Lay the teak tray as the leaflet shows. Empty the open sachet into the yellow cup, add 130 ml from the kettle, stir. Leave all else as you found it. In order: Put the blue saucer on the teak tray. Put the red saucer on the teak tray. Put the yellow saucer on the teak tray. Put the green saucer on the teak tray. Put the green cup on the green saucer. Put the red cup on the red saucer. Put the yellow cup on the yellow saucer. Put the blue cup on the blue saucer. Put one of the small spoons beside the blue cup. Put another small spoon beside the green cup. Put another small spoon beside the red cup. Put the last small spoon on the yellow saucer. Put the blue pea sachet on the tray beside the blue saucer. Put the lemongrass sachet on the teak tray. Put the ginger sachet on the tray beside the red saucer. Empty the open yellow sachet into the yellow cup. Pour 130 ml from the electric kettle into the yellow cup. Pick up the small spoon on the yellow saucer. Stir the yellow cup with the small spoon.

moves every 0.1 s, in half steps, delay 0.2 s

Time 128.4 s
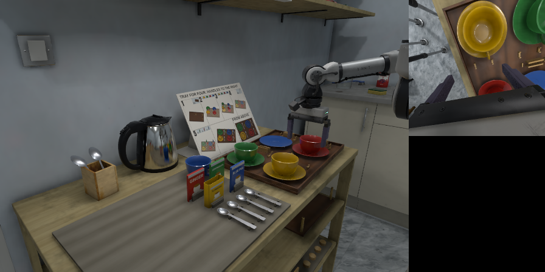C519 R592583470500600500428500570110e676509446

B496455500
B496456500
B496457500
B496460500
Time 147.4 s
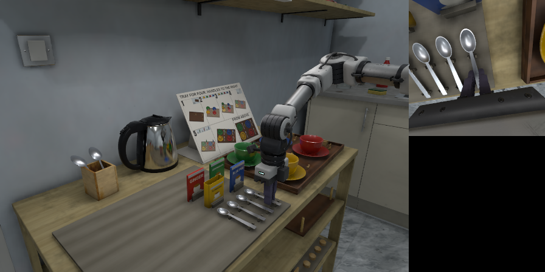C519 R548612420500600500568500573010e610520477

R500430500
R503414502
R519410516
R541418533500498500500
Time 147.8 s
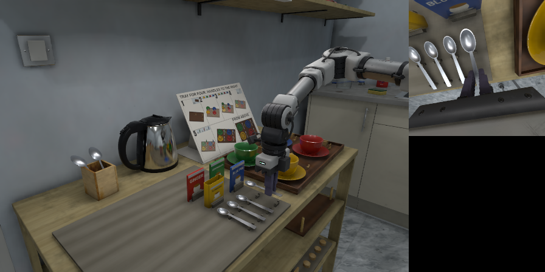C519 R548602420500600500568500573010e611516478

R563444555
R576470568e603478534
R585490573e613490533
R587496574e617492526
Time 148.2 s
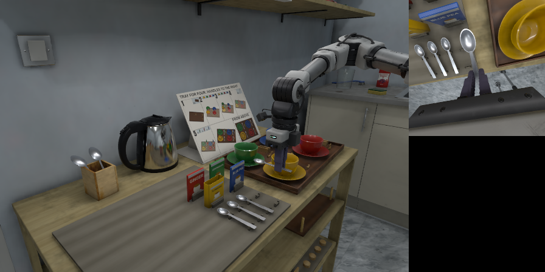C519 R557587428500600500568500574010e623506482

R588500575e620490517
R587500577e622492509
R585500577
R581500580
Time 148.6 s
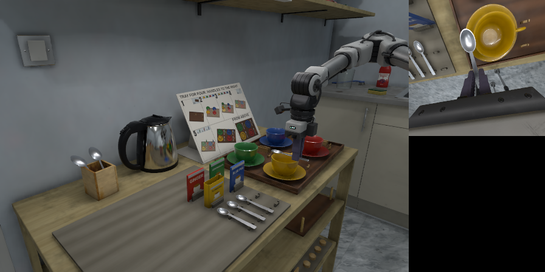C519 R575586443500600500568501574010e647504488

R576502584
R573500589
R566500594
R559500597
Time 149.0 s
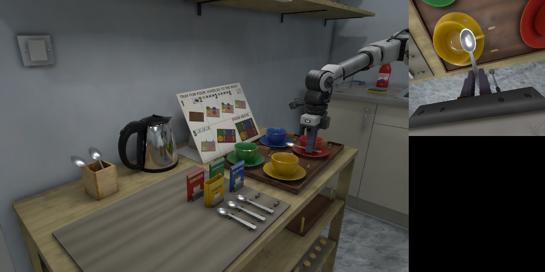C519 R591586459500600499568501574010e671503487

R553500600501498498500
R548500604
R540500607
R533500610
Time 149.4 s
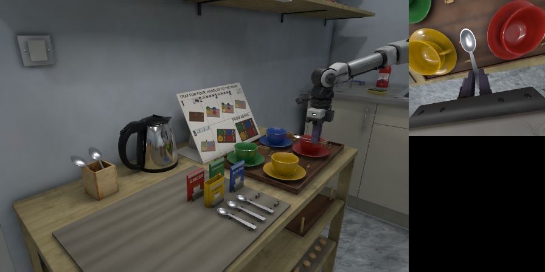C519 R603586479500600499567500574010e688503482

R525500612
R519500613
R512500614502500501500
R510500614
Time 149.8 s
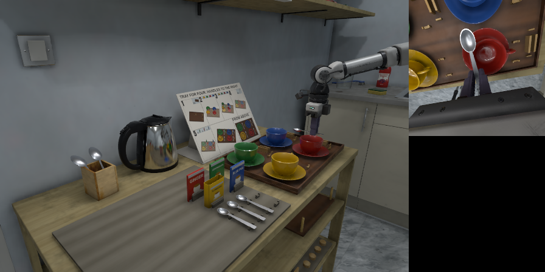C519 R609586502500600499567500574010e694505480

R508500613
R506502612
R506510612
R505522610
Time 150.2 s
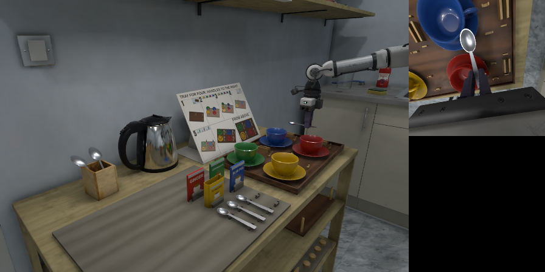C519 R612587525500600499567501574010e690509482

R503540594
R503556571
R501558542
R500546521
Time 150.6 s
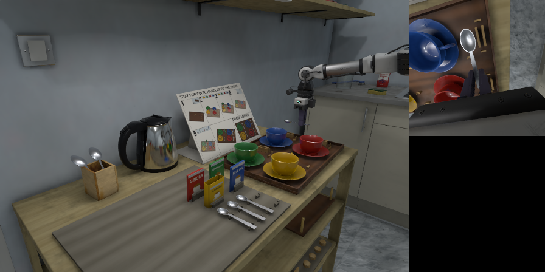C519 R613592545500600499567501574010e681515487

R497526505
hold
hold
hold
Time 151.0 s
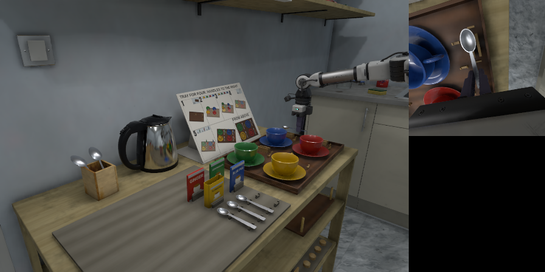C519 R613600549500600500567500574010e677521488

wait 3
R484506495500498500500
R468514491
R455522490
R452528491
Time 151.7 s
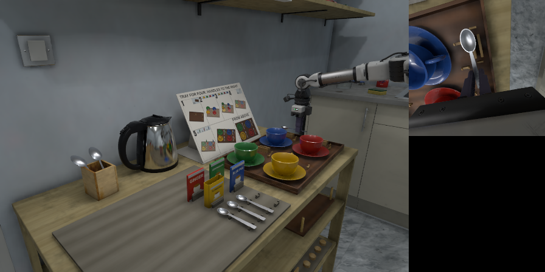C519 R611601549500600500566500575010e676521488

R463532497
R477532503
R492528507
R496522502
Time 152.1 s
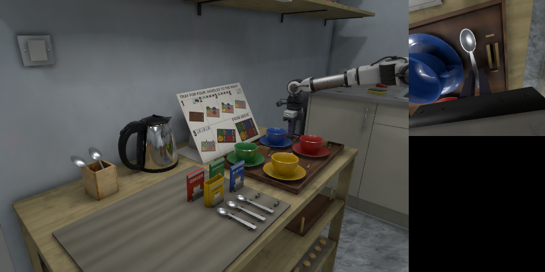C519 R603607547500600500566500575010e669525490

R500512500
hold
hold
hold
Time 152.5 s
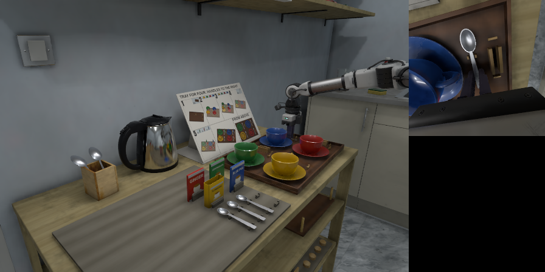C519 R602610548500600500566500575010e667527490

R500500500500500500510
R500500500500500500508
hold
hold
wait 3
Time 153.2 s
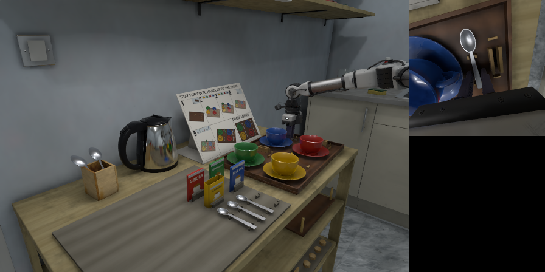C519 R602610548500600500566500575018e667527490

hold
R503482499
R505460496
R506432485
R504418470
R497420445
R491434421
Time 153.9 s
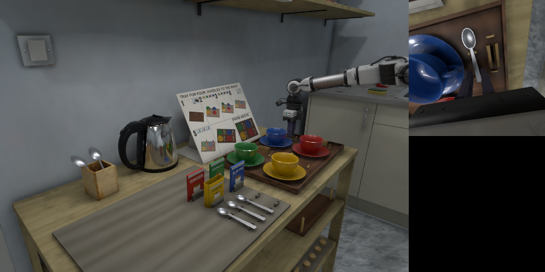C519 R603603547500600500566500575018e670523489

R484456400
R479472393
R475488388e524482491
R476496386
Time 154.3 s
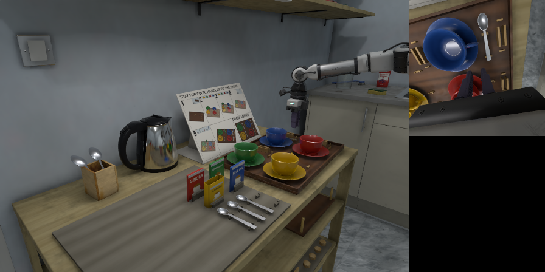C519 R602589532500600501566499575018e678512487

R474500385
R474500385
R472502386
R468502389
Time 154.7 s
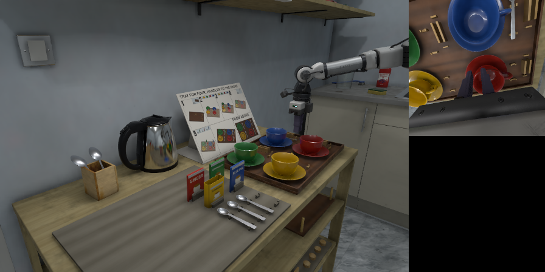C519 R597588510500600501566500575018e682509485

R467502390
R462500390
R460500391
R456500393
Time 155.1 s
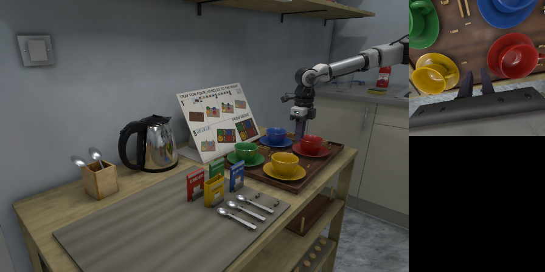C519 R591588487500600500566500575018e678506486

R452500396
R448500398
R446500399
R443500399
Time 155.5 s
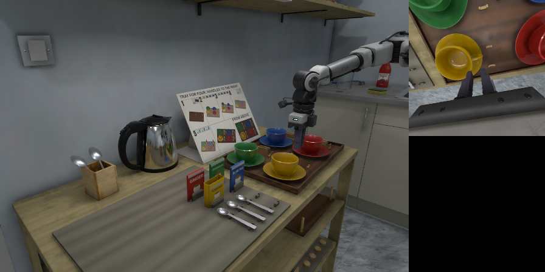C519 R582588465500600500566500575018e666504488

R440500400
R436500403
R435500404
R435504404e391516473
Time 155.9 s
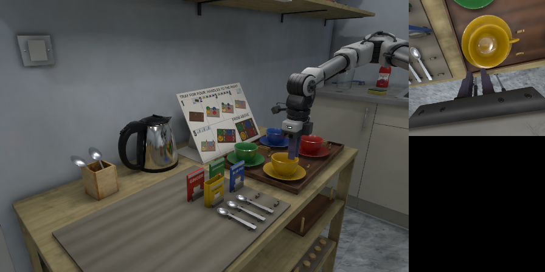C519 R570588444500600500566500575018e646505488

R437512405e392522467
R438520408
R440530416
R447536428
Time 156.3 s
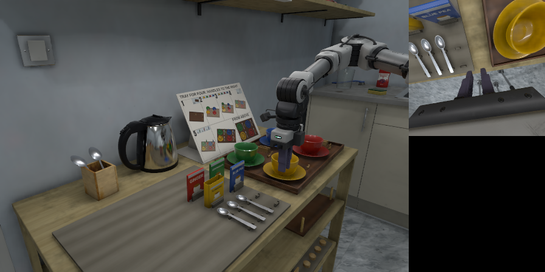C519 R557589425500600500566500575018e623507482

R461536447
R474528466
R486518485
hold
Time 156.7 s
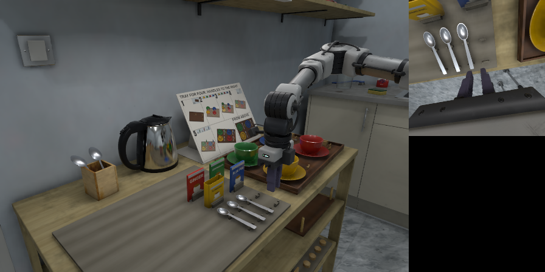C519 R547595410501600500566500575018e606512474

hold
hold
hold
hold
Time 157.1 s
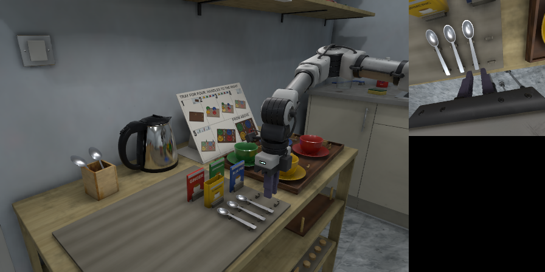C519 R545598408500600500566500575018e603514472

hold
R494512506500502500500
R487526511
R480540514500502500500
R479544516500502500500
R484540512
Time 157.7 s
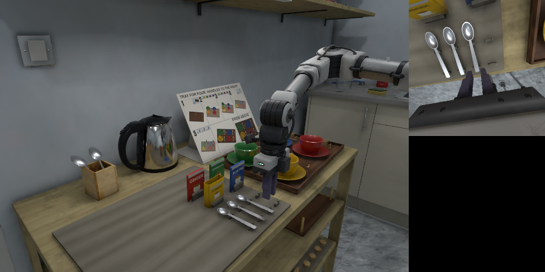C519 R544600409500600500567500574018e603515472

R492532507
R497528501
R499524502
R500516500
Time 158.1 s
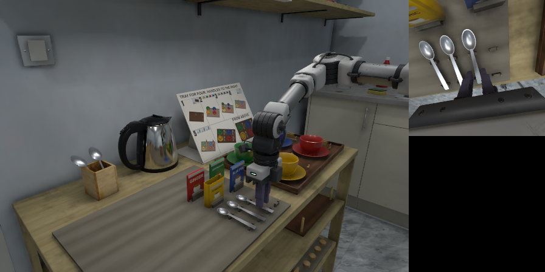C519 R541608411500600500567500574018e601520472

hold
hold
R500498500500502500482
hold
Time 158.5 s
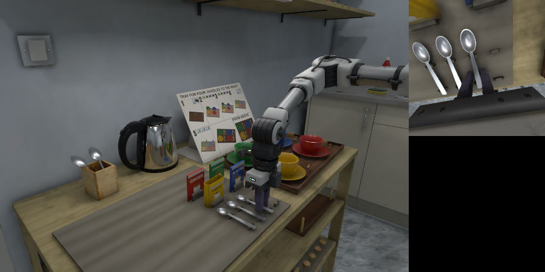C519 R541612411500600500568500574018e601522471

hold
hold
hold
hold
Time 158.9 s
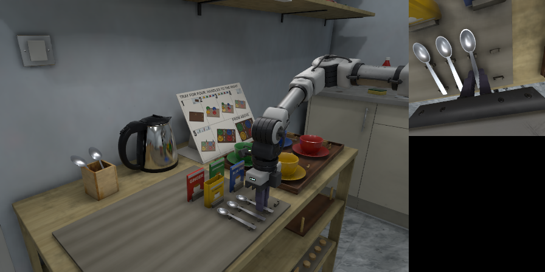C519 R541611411500600500568500573010e601522471

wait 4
R502482501
R505460503
R519434511
R537422519
R555416530500498500500
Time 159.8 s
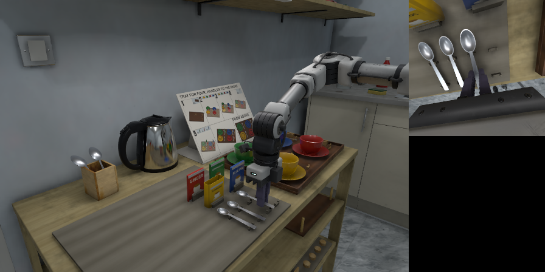C519 R541606412500600500568500573010e602520472

R567418537
R576424544
R579432551
R581446559
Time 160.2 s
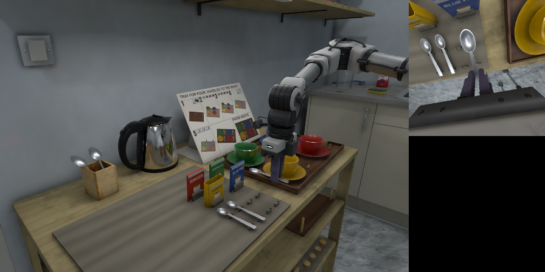C519 R553589418499600500568501574010e613509478

R582458569
R582476578
R578488585e626498518
R568498593
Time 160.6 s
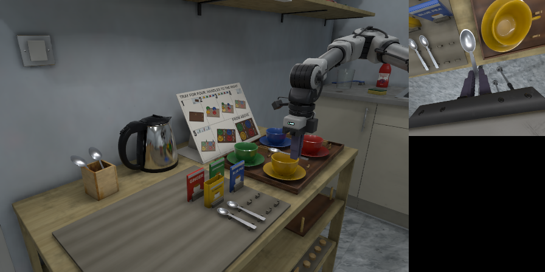C519 R569579431499600500568501574010e635501485

R555500600501498498500
R537500607
R521500612
R504506616
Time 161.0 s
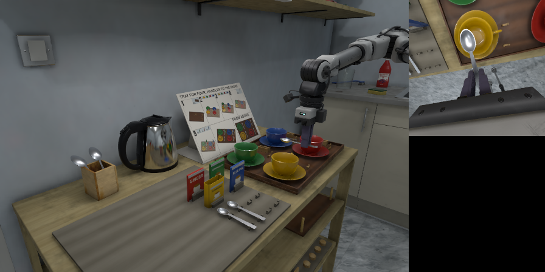C519 R582578450500600500567500574010e660501487

R492512616
R484526611
R476540604
R471554597
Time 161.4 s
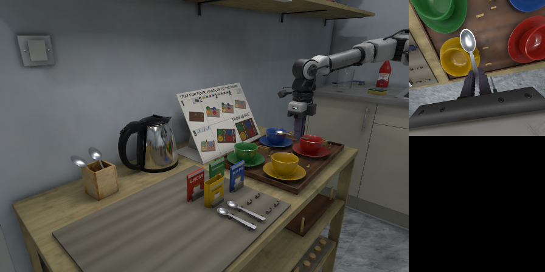C519 R582580473500600499567500574010e670503487

R467562592
R468566583
R470564571
R476552553
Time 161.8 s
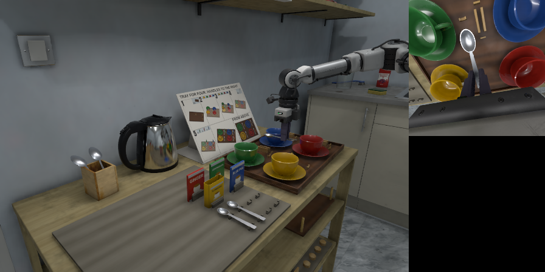C519 R577591493501600499567500574010e666511489

R480536535501498503500
R488518516
R495506504
R500500500
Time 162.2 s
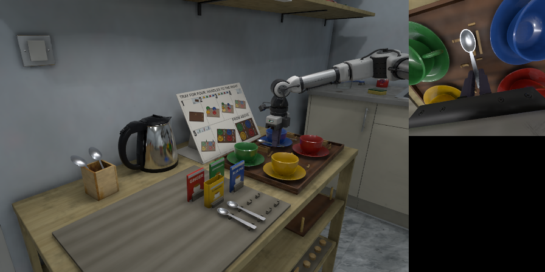C519 R573600503500600500566500575010e660518490

hold
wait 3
R483504497
R466512494
R454520492500502500500
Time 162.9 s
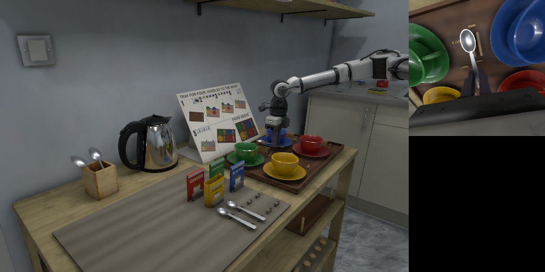C519 R573600503500600500566500575010e659519490

R451526492
R462530498
R476532505
R492528507
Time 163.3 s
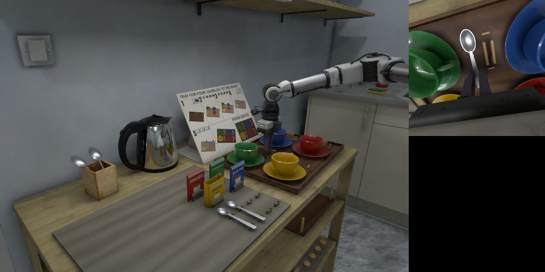C519 R564605501500600500567500574010e651522490

R498522503
hold
R500504500
hold
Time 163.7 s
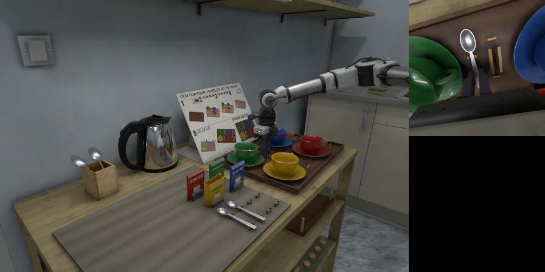C519 R562610502500600500567500574010e648525490

hold
R500500500500500500510
R500500500500500500508
hold
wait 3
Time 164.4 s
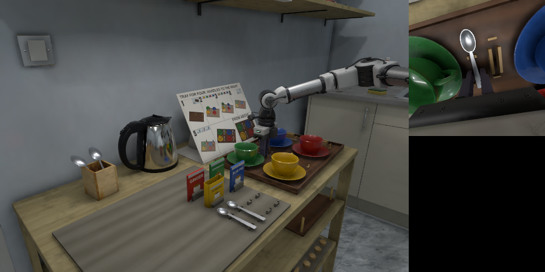C519 R562610502500600500567500574020e648525490

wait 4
R504480498
R504458493
R503432483
R499418467
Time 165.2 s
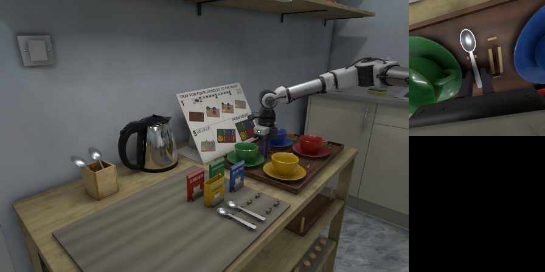C519 R562609502500600500567500574018e648525490

R491412444
R483416425e491456495
R478430411e482466494
R474444402
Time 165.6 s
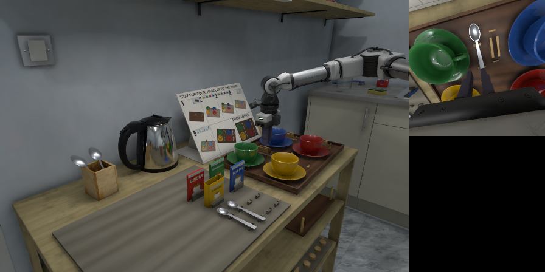C519 R562594496499600500567500574018e650516490

R472462393498498499500
R472478389
R472492386
R470496385
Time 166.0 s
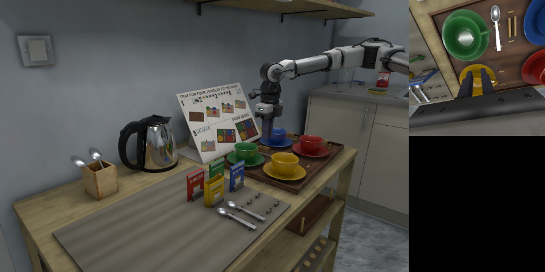C519 R557581477499600500567500574018e645509488

R470498385
R473500384
R473502384
R470502385500498500500
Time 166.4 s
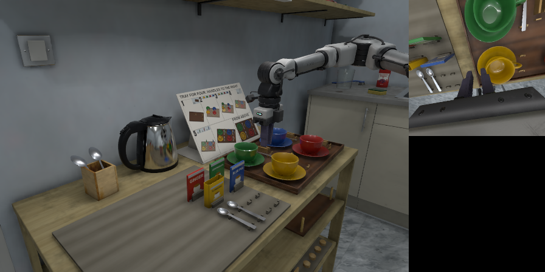C519 R551580453500600500566500575018e634507486

R469510387
R472520389
R473536392
R474548397
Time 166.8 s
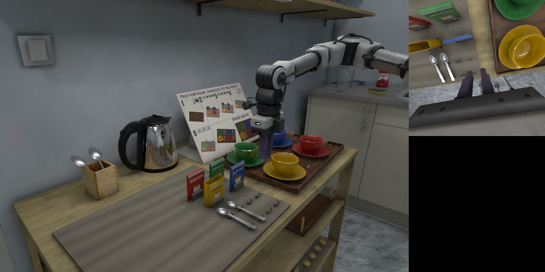C519 R545581430500600500566500575018e618506480

R476558407
R479558421
R485548443
R491534460
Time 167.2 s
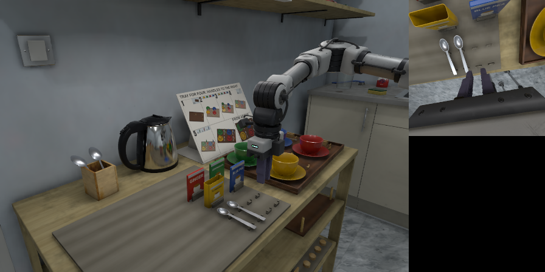C519 R540590409500600500566500575018e602511471

R495518481
hold
hold
R500500500
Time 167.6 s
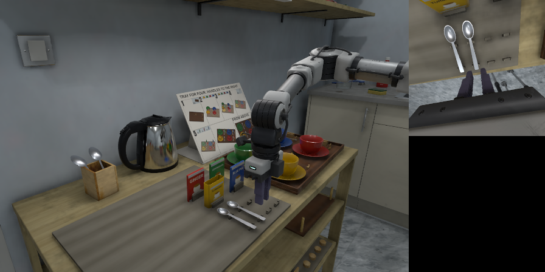C519 R537598400500600500566500575018e595515465

hold
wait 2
R494512506
R487528511500502500500
R479540516500504500500
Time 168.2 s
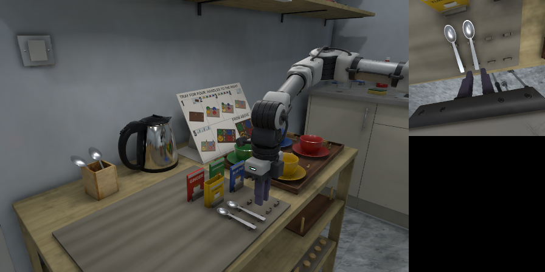C519 R537598400500600500566500575018e595515465

R479544516500504500500
R486540513500504500500
R493534505
R496528502
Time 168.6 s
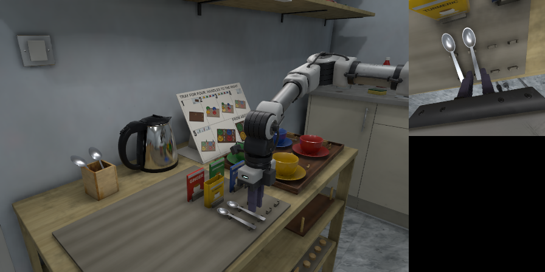C519 R534606403500600500567500574018e594519465

R498524499
R500514500
hold
hold
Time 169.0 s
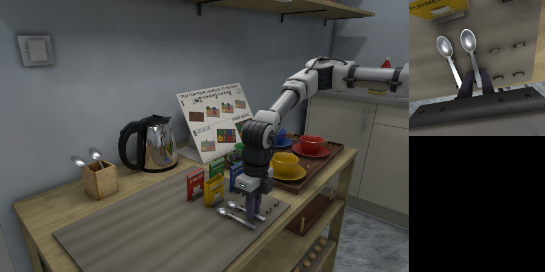C519 R533611403500600500568500573018e593523464

R500500500500500500482
hold
R500500500
hold
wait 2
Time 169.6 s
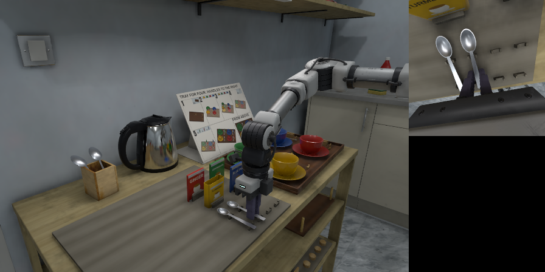C519 R533612403500600500568500573011e593523464

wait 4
R500480500
R502458501
R509430505
R517412510e526458520
R528400519
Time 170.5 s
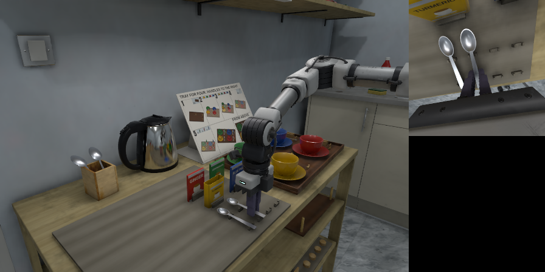C519 R533608403500600500568500573010e593521465

R540400526
R557414538
R572434551
R585458561
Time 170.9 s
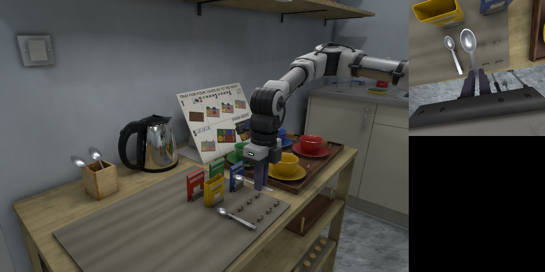C519 R538589407499600500568501573010e600511470

R590474569
R593490571
R593496571501498498500
R593502571
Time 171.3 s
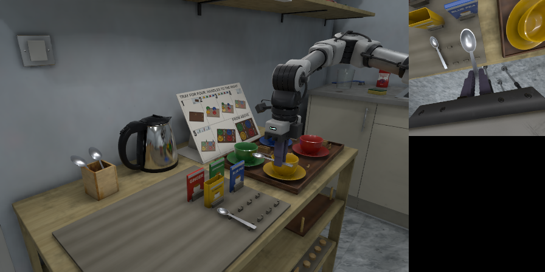C519 R554578418499600500568501573010e619504480

R592502572
R591502574
R588500575e634506509
R586500578
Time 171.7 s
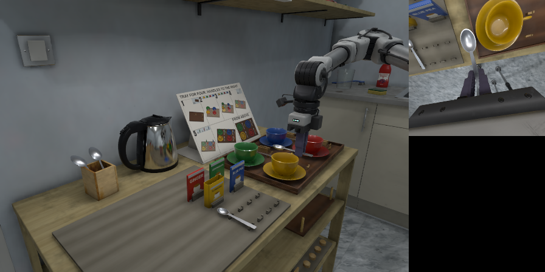C519 R573578433500600500567500574010e644502487

R583500581
R582500582
R581500584
R577500587
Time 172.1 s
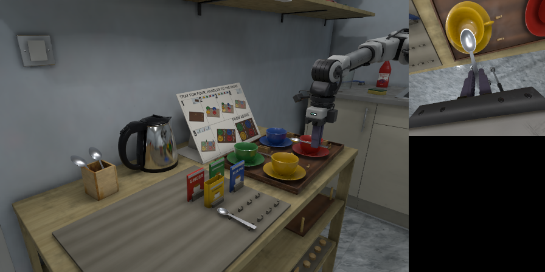C519 R591578449499600500567500574010e671503487

R575500590
R571500592
R568500593
R567500595
